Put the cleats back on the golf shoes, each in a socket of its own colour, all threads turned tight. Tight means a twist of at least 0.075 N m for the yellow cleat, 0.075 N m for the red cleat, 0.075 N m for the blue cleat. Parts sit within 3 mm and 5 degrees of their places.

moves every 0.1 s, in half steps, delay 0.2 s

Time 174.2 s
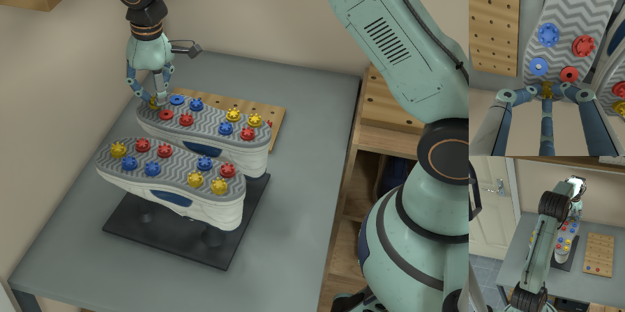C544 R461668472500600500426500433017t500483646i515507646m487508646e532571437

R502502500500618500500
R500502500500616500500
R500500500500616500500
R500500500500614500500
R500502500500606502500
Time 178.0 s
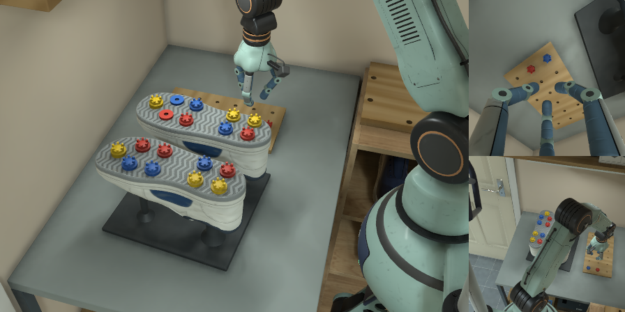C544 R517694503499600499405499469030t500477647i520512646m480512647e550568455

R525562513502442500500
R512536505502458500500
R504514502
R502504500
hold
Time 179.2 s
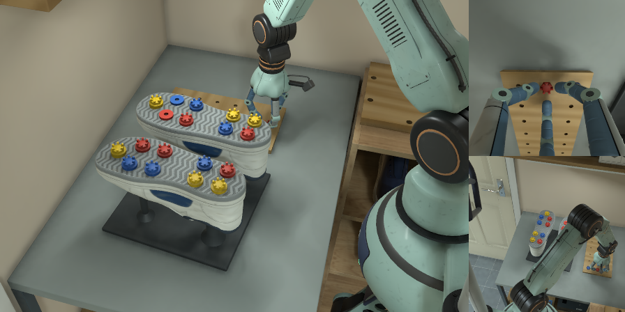C544 R523712506500600500429500430030t500477647i520512646m480512647e547577465

R500508500
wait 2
Rt500505500i496498500m504498500
hold
Rt500505500
Rt500505500i496498500m504497500
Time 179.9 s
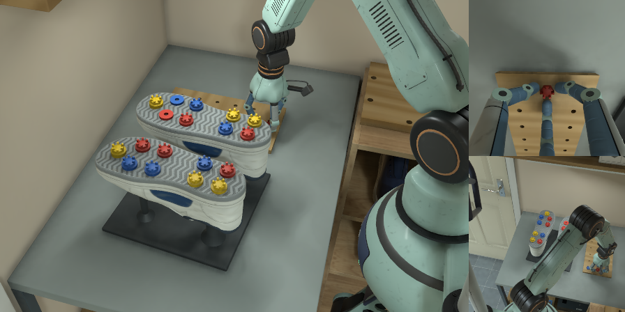C544 R523714506500600500429500430027t500479647i519511646m481511646e547578466

Rt500505500i496498500m504497500
Rt500506500i496498500
Rt500501500i500499500m500499500
Rt500503498i496498498m504498498
R500502498
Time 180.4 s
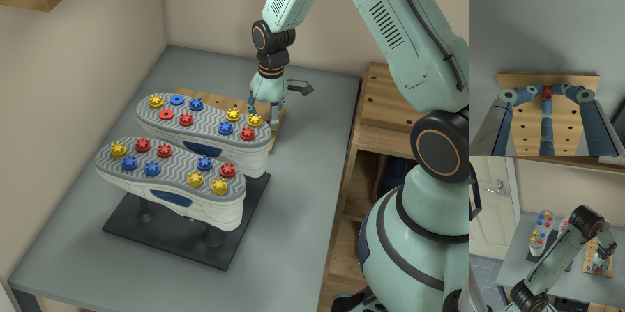C544 R523714507500600500429500430018t500484648i515509647m485509647e547578466

R500488498
R498470498500498500500
R490444493500490500500
R481422485500478500500
R468402474500470500500
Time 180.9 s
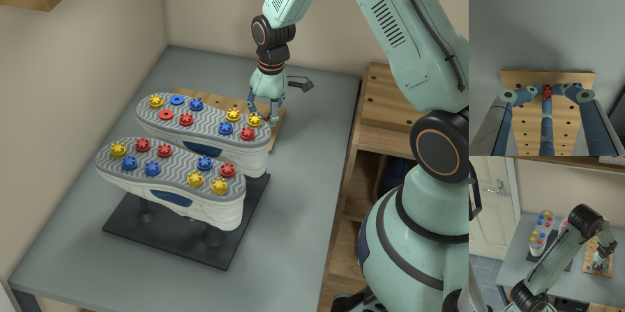C544 R522707506500600500431500427018t500484647i515509646m486508647e548574462

R456392464500464498500
R445390457500460498500
R439396453498458500500
R433406448498454500500
R427416442498452500500
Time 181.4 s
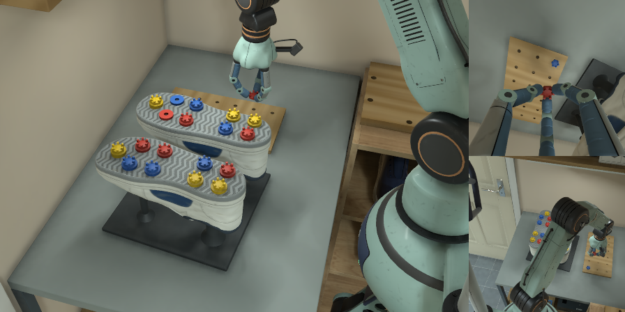C544 R510679496500600501460501409018t500484646i515509646m486508647e553561445

R416424435500452500500
R410438431500452500500
R406454427498454500500
R403470423498456500500
R406490425498460500500
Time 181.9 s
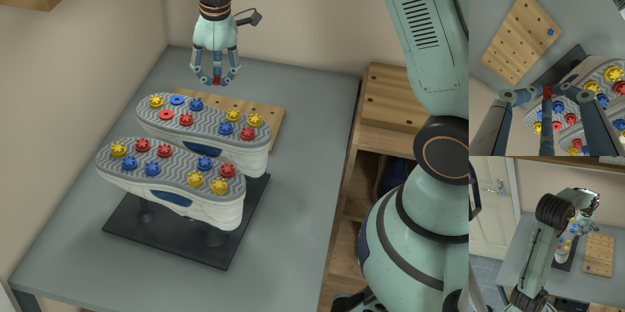C544 R487660478500600501503501400018t500484646i515509646m486508647e550558434

R414506431498462500500
R437518452498468502500
R460522470500474502500
R483514487500486502500
hold
